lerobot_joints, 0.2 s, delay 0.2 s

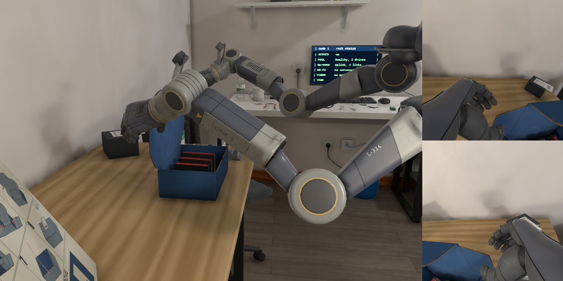R joints 24 72 15 39 43 -86 -5, 698 -321 1014, 10 76 -64, 100 -7 7, 38, tips 15 20 124, 21 74 125, 4 73 125, -13 74 122, -28 76 109. L joints 14 61 -26 65 53 -64 34, 700 56 1012, 9 -76 -64, -100 -6 -6, 36, tips 15 -21 125, 21 -72 125, 4 -72 125, -13 -73 121, -27 -75 109. Torso joints 501. Base. Camera 391 929 1238, 17 -95 -27, -98 -17 -1
{"right_j1.pos": 24.2, "right_j2.pos": 71.8, "right_j3.pos": 15.0, "right_j4.pos": 39.5, "right_j5.pos": 43.2, "right_j6.pos": -86.2, "right_j7.pos": -5.0, "right_grip.pos": 40, "right_thumb_x.pos": 14.8, "right_thumb_y.pos": 20.2, "right_thumb_z.pos": 124.4, "right_index_x.pos": 21.1, "right_index_y.pos": 73.6, "right_index_z.pos": 125.5, "right_middle_x.pos": 4.4, "right_middle_y.pos": 73.1, "right_middle_z.pos": 125.0, "right_ring_x.pos": -12.7, "right_ring_y.pos": 73.6, "right_ring_z.pos": 121.7, "right_little_x.pos": -27.5, "right_little_y.pos": 76.3, "right_little_z.pos": 108.9, "left_j1.pos": 14.3, "left_j2.pos": 61.0, "left_j3.pos": -25.9, "left_j4.pos": 65.0, "left_j5.pos": 53.1, "left_j6.pos": -64.1, "left_j7.pos": 34.2, "left_grip.pos": 37, "left_thumb_x.pos": 15.0, "left_thumb_y.pos": -21.3, "left_thumb_z.pos": 124.5, "left_index_x.pos": 21.0, "left_index_y.pos": -71.9, "left_index_z.pos": 125.0, "left_middle_x.pos": 4.0, "left_middle_y.pos": -72.1, "left_middle_z.pos": 125.1, "left_ring_x.pos": -12.9, "left_ring_y.pos": -73.2, "left_ring_z.pos": 121.3, "left_little_x.pos": -27.3, "left_little_y.pos": -75.0, "left_little_z.pos": 109.0, "t1.pos": 501.0, "forward.pos": 0.0, "left.pos": 0.0, "turn_left.pos": 0.0}

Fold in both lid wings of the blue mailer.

{"right_j1.pos": 22.4, "right_j2.pos": 69.0, "right_j3.pos": 14.9, "right_j4.pos": 42.9, "right_j5.pos": 42.9, "right_j6.pos": -85.2, "right_j7.pos": -3.7, "right_grip.pos": 29, "right_thumb_x.pos": 14.8, "right_thumb_y.pos": 26.2, "right_thumb_z.pos": 124.4, "right_index_x.pos": 21.1, "right_index_y.pos": 68.6, "right_index_z.pos": 125.5, "right_middle_x.pos": 4.4, "right_middle_y.pos": 69.1, "right_middle_z.pos": 125.0, "right_ring_x.pos": -12.7, "right_ring_y.pos": 68.6, "right_ring_z.pos": 121.7, "right_little_x.pos": -27.5, "right_little_y.pos": 70.3, "right_little_z.pos": 108.9, "left_j1.pos": 12.9, "left_j2.pos": 59.5, "left_j3.pos": -26.6, "left_j4.pos": 65.5, "left_j5.pos": 50.7, "left_j6.pos": -62.0, "left_j7.pos": 36.3, "left_grip.pos": 28, "left_thumb_x.pos": 15.0, "left_thumb_y.pos": -26.3, "left_thumb_z.pos": 124.5, "left_index_x.pos": 21.0, "left_index_y.pos": -68.0, "left_index_z.pos": 125.0, "left_middle_x.pos": 4.0, "left_middle_y.pos": -67.1, "left_middle_z.pos": 125.1, "left_ring_x.pos": -12.9, "left_ring_y.pos": -68.2, "left_ring_z.pos": 121.3, "left_little_x.pos": -27.3, "left_little_y.pos": -70.0, "left_little_z.pos": 109.0, "t1.pos": 501.0, "forward.pos": 0.0, "left.pos": 0.0, "turn_left.pos": 0.0}
